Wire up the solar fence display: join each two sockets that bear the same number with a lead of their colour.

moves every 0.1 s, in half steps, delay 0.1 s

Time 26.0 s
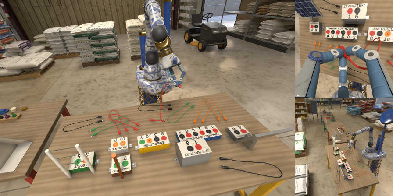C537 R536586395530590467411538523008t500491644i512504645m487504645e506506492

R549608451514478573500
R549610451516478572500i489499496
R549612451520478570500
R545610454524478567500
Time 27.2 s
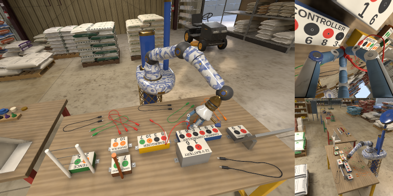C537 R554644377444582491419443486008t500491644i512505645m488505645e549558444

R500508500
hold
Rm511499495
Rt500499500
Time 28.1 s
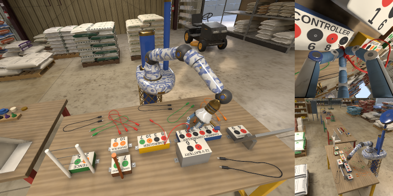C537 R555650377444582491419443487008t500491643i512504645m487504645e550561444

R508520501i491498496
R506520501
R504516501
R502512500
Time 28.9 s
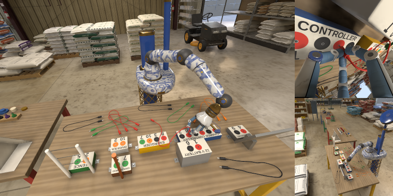C537 R557656377443582490419442488007t500491643i512504645m487504645e552567443

hold
hold
hold
R498504500
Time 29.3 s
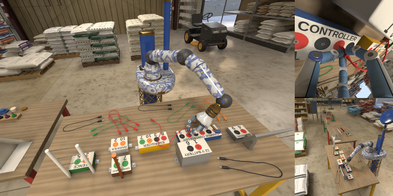C537 R557656377443581490419442488007t500491643i512504645m487504645e552567443

R498506500
hold
hold
Ri490498496m510498495
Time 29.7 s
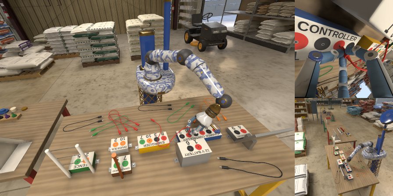C537 R557656377443581490419442488007t500491643i512504645m488504645e552567443

hold
R500502500
R500494500
R505482503500498500500
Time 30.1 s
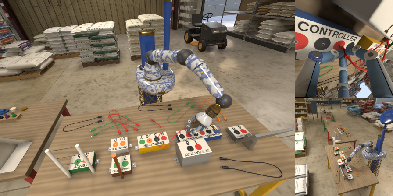C537 R557656377443582490419442488007t500492643i512505645m488504645e552567443

R514464508500490500500
R529450517502482498500
R551448528501470496500i490498495m510498496
R569452537501460496500
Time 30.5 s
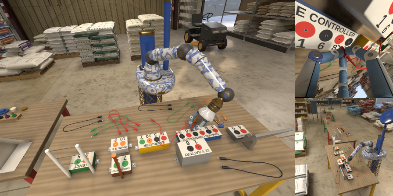C537 R561648380445582485420443480007t500491643i512505645m488504645e553560446

R583464547502452498500
R592478551500448500500
R596492553498448502500
R596504551499452504500
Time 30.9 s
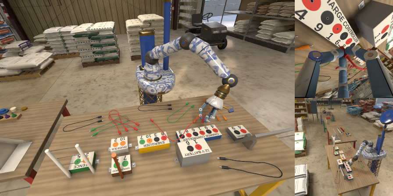C537 R580641389455583467432444452007t500491643i512504645m487504645e557549457

R592518549497458507500
R582528543497466505500
R563534534497476505500
R542534523498486502500e522528508
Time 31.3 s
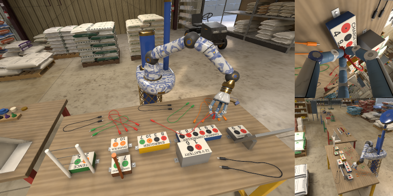C537 R599646399463580453451440436007t500491643i512504645m487504645e565550466

R522526512
R507516503500498500500
hold
R500502500m511499495
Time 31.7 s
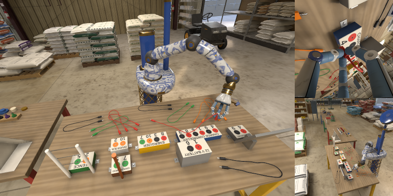C537 R603651401464579451455439435007t500491643i512504645m487504645e569554467

hold
hold
R502528502
R504556501
R504558501
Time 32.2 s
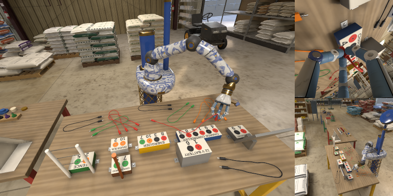C537 R603653401464580451455439435007t500491643i512505645m488504645e569556467

R500542498
R495530497
R495522495
R495516495t500500501
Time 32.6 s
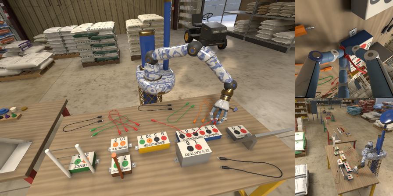C537 R603663401464579451455439435007t500491643i512505645m488504645e572563466

R497510496i489499495
Rt500501500i492498497m508499497
Ri492499497
hold
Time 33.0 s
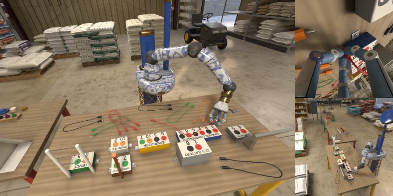C537 R603665401464580451455439435005t500492643i511502644m488502644e572565466

hold
hold
R500500500
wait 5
R495500495t500499500i495501498m506501498
R492500489t500497501i497502499m504502499
R490500488t500496502i498503500m502503500
R489502486i499504501m502505501
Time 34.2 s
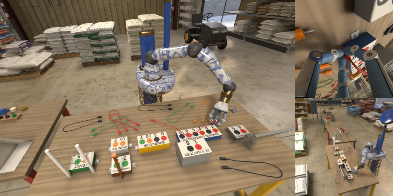C537 R603665400464580451455439434005t500490644i511501644m488501644e572565465

R489504486t500498501i500505501m501506501
R487504484i500506502m501507502
R487504484t500499501
R487506482t500499501m502502500
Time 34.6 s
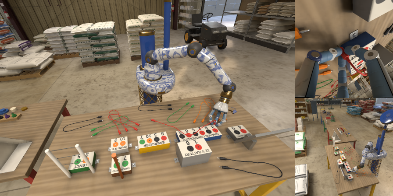C537 R602665399464580451455440434012t500486645i513504645m486504645e572565465

R487506482i501500500m501500499
R484506480i500501500m501500500
hold
hold
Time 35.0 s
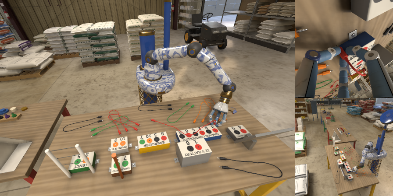C537 R602665399465580452455440434015t500483646i512506646m486506646e571564464

hold
Rt500505499i496498498m505498497
Rt500506499i495497498m506498497
Rt500506498
hold
R485508484
hold
R487506486
R487504486
R487502486
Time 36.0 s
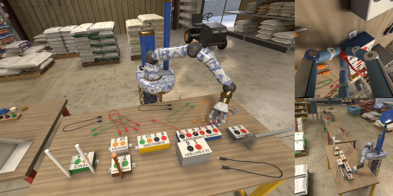C537 R602665398465580452454440434013t500483645i510505645m487506646e571564464

R488500488
R490502490
hold
R493502493
R495500495
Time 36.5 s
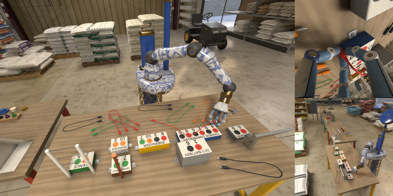C537 R602665399465580452454440434013t500483646i511505645m487506646e571564464

R495500497
R498498500t500507498i495498497m506497497
R501496504t500508498i494497496m507496496
R505494507t500508497i492496495m508495495
